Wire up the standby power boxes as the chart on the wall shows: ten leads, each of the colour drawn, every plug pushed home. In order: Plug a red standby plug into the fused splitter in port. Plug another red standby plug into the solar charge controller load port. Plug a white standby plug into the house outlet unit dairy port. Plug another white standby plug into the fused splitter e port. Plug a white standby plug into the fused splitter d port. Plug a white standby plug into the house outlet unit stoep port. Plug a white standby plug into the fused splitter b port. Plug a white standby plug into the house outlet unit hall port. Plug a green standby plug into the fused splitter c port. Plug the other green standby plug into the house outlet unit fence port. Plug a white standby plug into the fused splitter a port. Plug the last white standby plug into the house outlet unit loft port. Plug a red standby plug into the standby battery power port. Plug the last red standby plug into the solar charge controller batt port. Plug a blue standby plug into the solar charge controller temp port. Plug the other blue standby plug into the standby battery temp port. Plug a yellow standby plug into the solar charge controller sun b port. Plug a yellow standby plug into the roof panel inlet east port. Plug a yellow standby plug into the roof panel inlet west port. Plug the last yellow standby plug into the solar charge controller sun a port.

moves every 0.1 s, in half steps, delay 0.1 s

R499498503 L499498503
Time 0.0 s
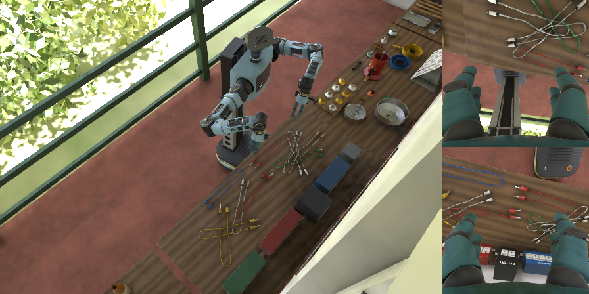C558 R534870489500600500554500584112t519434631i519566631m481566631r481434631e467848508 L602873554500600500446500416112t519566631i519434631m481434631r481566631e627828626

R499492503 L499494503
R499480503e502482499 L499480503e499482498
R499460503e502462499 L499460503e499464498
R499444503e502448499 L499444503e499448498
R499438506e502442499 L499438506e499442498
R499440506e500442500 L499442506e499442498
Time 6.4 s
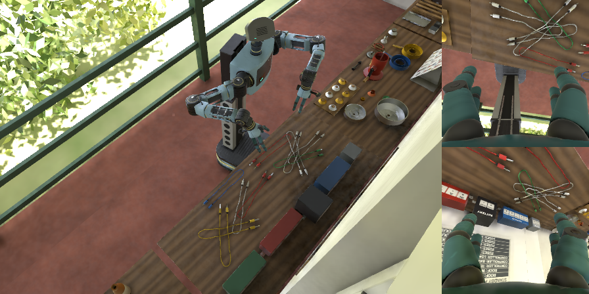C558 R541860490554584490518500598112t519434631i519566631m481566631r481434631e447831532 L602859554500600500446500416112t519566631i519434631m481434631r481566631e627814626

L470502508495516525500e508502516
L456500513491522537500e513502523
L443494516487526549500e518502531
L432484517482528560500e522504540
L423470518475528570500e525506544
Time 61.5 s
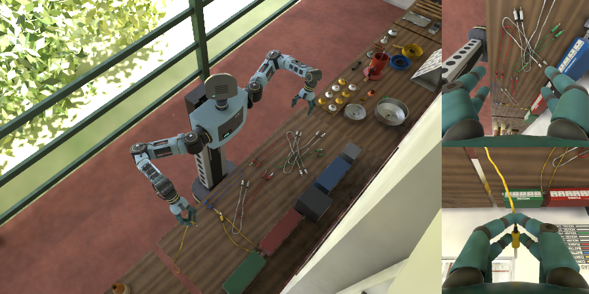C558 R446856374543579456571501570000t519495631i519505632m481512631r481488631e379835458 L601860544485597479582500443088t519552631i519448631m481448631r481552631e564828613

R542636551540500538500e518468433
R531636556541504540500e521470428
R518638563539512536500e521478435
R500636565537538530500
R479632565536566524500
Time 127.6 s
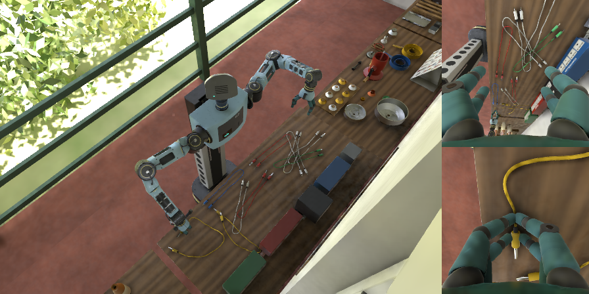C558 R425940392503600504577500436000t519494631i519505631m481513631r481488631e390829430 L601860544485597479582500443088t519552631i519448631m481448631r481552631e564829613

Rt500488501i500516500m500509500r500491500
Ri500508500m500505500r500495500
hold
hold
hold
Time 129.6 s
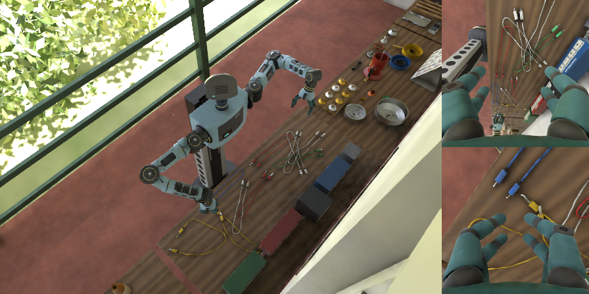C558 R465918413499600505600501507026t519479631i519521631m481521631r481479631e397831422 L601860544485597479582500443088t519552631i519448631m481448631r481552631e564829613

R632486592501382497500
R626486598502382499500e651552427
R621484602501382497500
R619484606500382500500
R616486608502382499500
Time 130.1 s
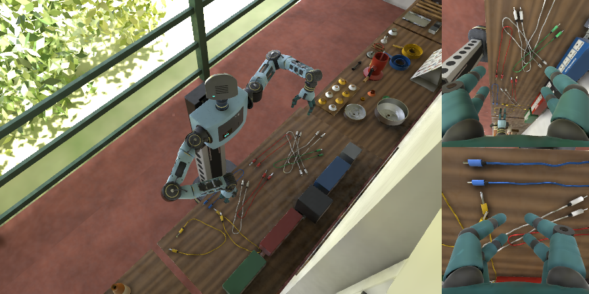C558 R489915430495600504567501574026t519479631i519521631m481521631r481479631e425843405 L602860544485597479582500443088t519552631i519448631m481448631r481552631e564829613

R616486608502382499500
R616486608501384497500e683514514
R616484608501384497500
R615484611501386497500
R616484612502390499500
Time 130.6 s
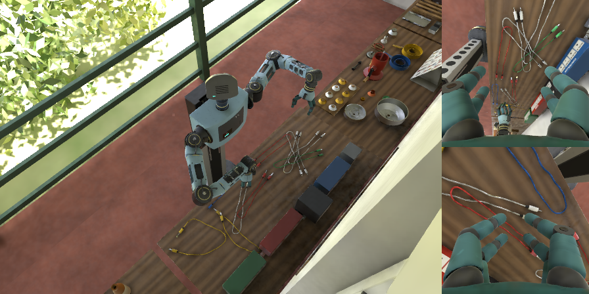C558 R516912453494600499482500598026t519479631i519521631m481521631r481479631e462848404 L602860544485597479582500443088t519552631i519448631m481448631r481552631e564829613

R619484613501406497500
R619486613501424497500
R609486601502448496500
R591488586502468496500
R567490564
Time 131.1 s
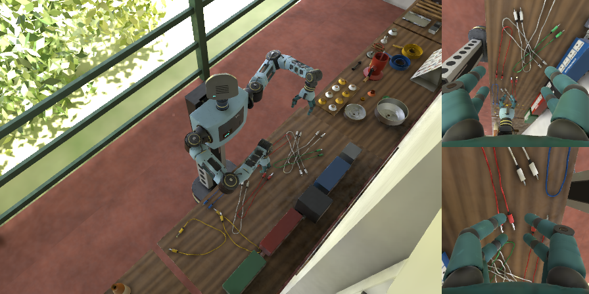C558 R541910475495600495427500569026t519479631i519521631m481521631r481479631e493848421 L602860544485597479582500443088t519552631i519448631m481448631r481552631e564829613

R546492544
R527496525
hold
hold
hold
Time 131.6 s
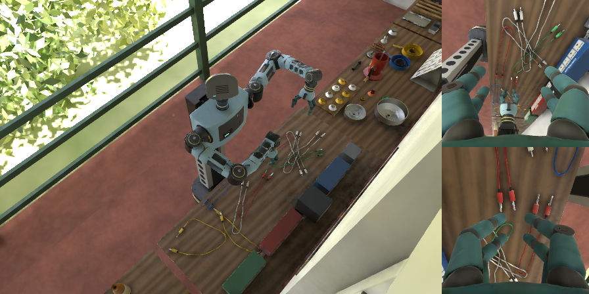C558 R551908485496600496423500563026t519479631i519521631m481521631r481479631e501848430 L602860544485597479582500443088t519552631i519448631m481448631r481552631e564829613

hold
R497498499500500500500
hold
B502497500
B510489500
R498500497 B520478501
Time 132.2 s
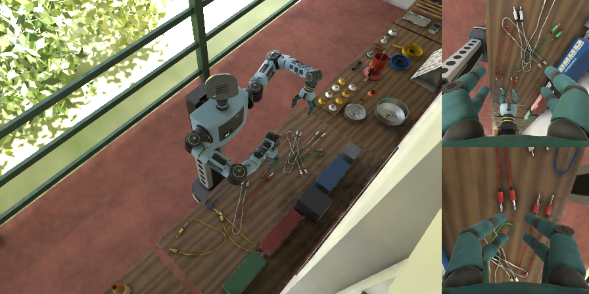C558 R551908484497600495423500564026t519479631i519521631m481521631r481479631e501848430 L602860544485597479582500443088t519552631i519448631m481448631r481552631e564829612

B526470501
B526470500
B519479500
B508491500
hold
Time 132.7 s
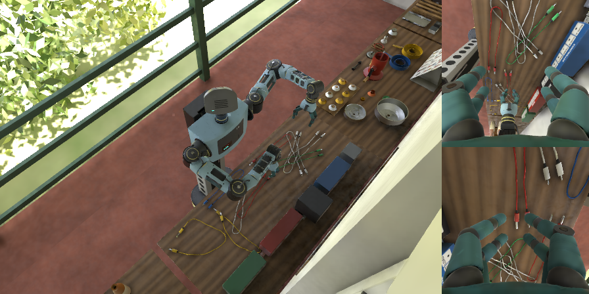C558 R550909464497600497423499564026t519479631i519521631m481521631r481479631e500848412 L600860523485597480582501443088t519552631i519448631m481448631r481552631e563829595

hold
hold
hold
hold
hold
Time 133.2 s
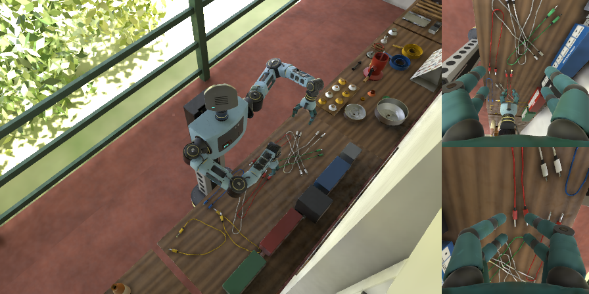C558 R550908467497600496423500563026t519479631i519521631m481521631r481479631e501848412 L601860526485597479582500443088t519552631i519448631m481448631r481552631e563829595

hold
hold
hold
hold
R498502497
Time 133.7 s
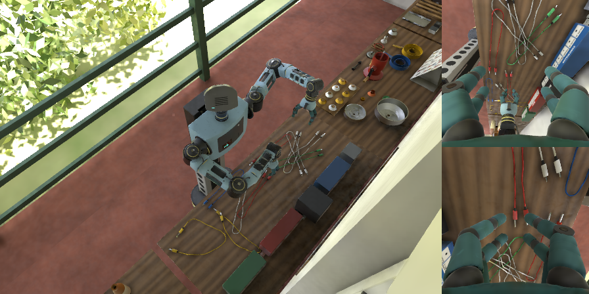C558 R550908467497600496423500563026t519479631i519521631m481521631r481479631e501848412 L601860526485597479582500443088t519552631i519448631m481448631r481552631e563829595

R496518498
R497540499
R496568498
R495588496
R495592496
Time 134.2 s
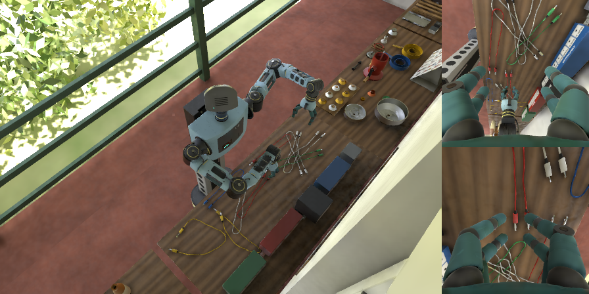C558 R550916466496600496423500564026t519479631i519521631m481521631r481479631e500850413 L601860526485597479582500443088t519552631i519448631m481448631r481552631e563829595

R495586496
R495568496
R496548498
R496528498
hold
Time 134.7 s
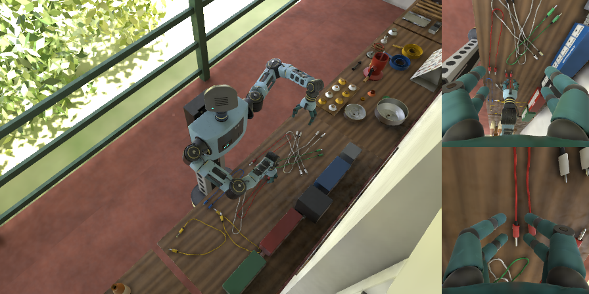C558 R550931465496600496423500563026t519479631i519521631m481521631r481479631e499857415 L601860526485597479582500443088t519552631i519448631m481448631r481552631e563829595

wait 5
R496500501
hold
hold
R499506503t500502499i500497499m500497499r500503499
R502516503t500508497i500488496m500488496r500512496
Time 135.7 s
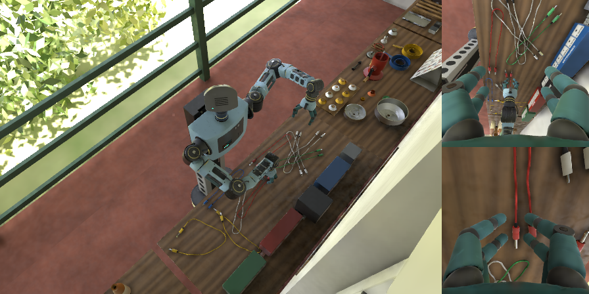C558 R550932465497600496423500563026t519479631i519521631m481521631r481479631e499858415 L601860526485597479582500443088t519552631i519448631m481448631r481552631e563829595

R505528504t500503499i500495499m500495499r500505499
R505534504502502499500t500508498i500488496m500487496r500512496
R502532503t500500501i500500501m500499501r500500501
R499528503t500497502i500506503m500506503r500494503
R498520501t500495502i500508503m500509503
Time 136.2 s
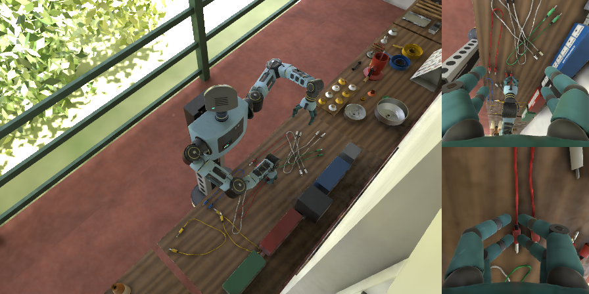C558 R551937466496600496423500564008t519487629i519511628m481509628r481490628e499861418 L601860526485597479582500443088t519552631i519448631m481448631r481552631e563829595

R498514501m500507502r500494502
Rm500504500
R497504499m500502500
R497502499r500499500
hold
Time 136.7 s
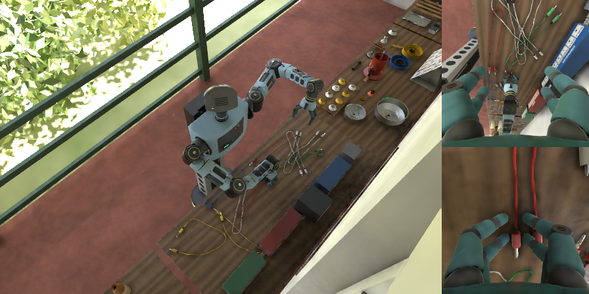C558 R551940466497600497423500564020t519482631i519518631m481519631r481483631e499862419 L601860526485597479582500443088t519552631i519448631m481448631r481552631e563829595

hold
Rt500505500i500496500m500496500r500504500
hold
Rt500505500i500495500m500496500r500504500
Rt500505500i500496500m500496500r500505500
Rt500505500i500496500m500496500
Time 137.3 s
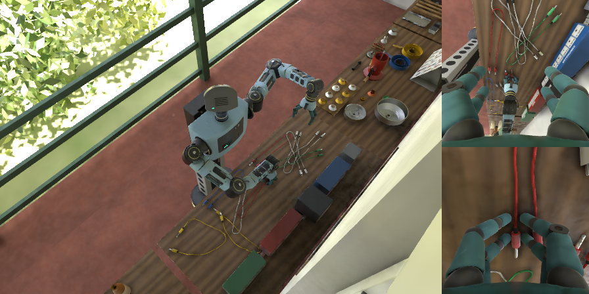C558 R551940466497600497423500564011t519487631i519514631m481516631r481485631e499862419 L601860526485597479582500443088t519552631i519448631m481448631r481552631e563829595

Rt500505500i500496500m500495500r500505500
Rt500505500i500496500m500501500r500499500
Rt500505500i500496500m500501500r500500499
Rt500505500i500495500
Rt500506500i500495500
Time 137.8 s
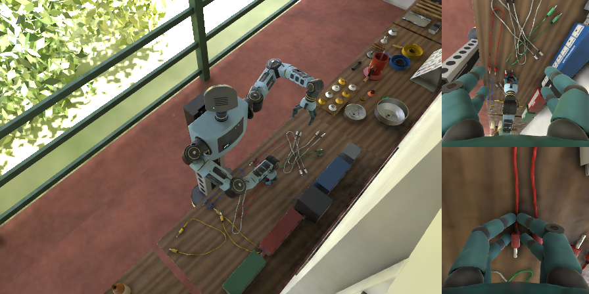C558 R551940466497600497423500564000t519494632i519510631m481515631r481486631e499862419 L601860526485597479582500443088t519552631i519448631m481448631r481552631e563829595

Ri500494499
Rt500503499i500492499r500499500
Rt500507496i500491496m500494498r500505498
Rt500515492i500479489m500482492r500517493
Rt500523487i500469480m500472485r500527486
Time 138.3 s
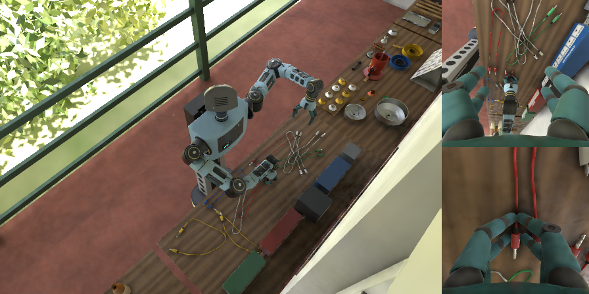C558 R551940466497600497423500564000t519495632i519509633m481514631r481486630e499862419 L600860526485597479582500443088t519552631i519448631m481448631r481552631e563829595

Rt500524485i500467478m500470483r500529484
hold
hold
hold
hold
R497486499
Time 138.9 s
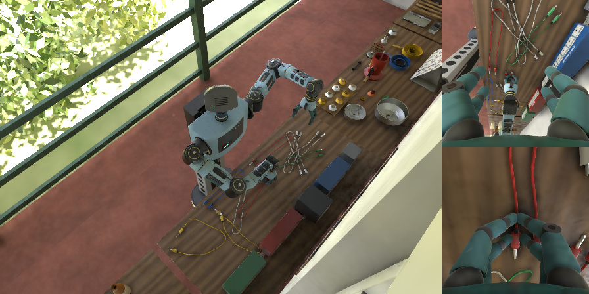C558 R551940466497600497423500564000t519498631i519508632m481513630r481488630e499862419 L601860526485597479582500443088t519552631i519448631m481448631r481552631e563829595

R497466495500502500500
R498440482500510500500
R499422469498524501500e497462466
R501422451498554501500e490464461
R500434440499582503500
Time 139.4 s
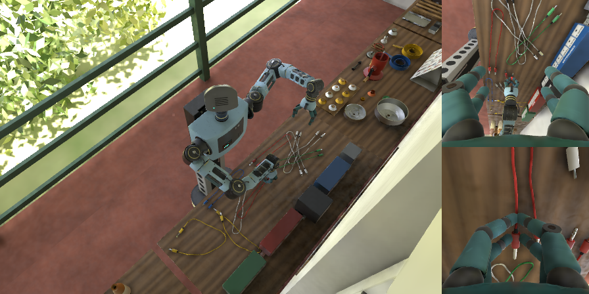C558 R551933464497600497427500568000t519498631i519508632m481513630r481488630e498859415 L601860526485597479582500443088t519552631i519448631m481448631r481552631e563829595

R501454430498602504500
R500470425498610504500
R500486421498614504500t500521487
R501496420499614503500
R501504420501616504500
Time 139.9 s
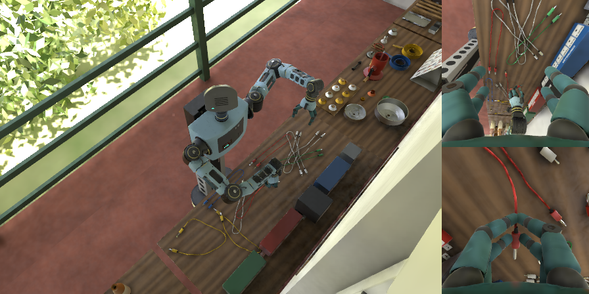C558 R551923451493600499484500599000t518498631i519508632m481513630r481488630e493856407 L601860526485597479582500443088t519552631i519448631m481448631r481552631e563829595

R504510420501612504500e471508478
R512520415499602503500
R524528409500584500500
R531536417500554500500
R534536429500528500500
